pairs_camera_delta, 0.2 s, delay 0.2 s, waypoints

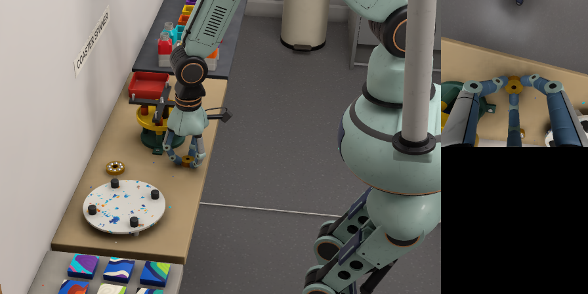R -77 28 1742, -3 82 57, -38 52 -77, 25, tips 0 -21 146, 18 9 146, -18 9 146. Base. Camera 1840, 2 -82 -57

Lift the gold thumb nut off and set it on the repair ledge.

position x=+0 y=+0 z=+0 rotation rx=+0.0 ry=-0.1 rz=+0.0 grip=-15 thumb thumb_x=+0 thumb_y=+8 thumb_z=-3 index index_x=-8 index_y=-7 index_z=-4 middle middle_x=+7 middle_y=-5 middle_z=-3 | base forward=+0 left=+0 turn_left=+0.0
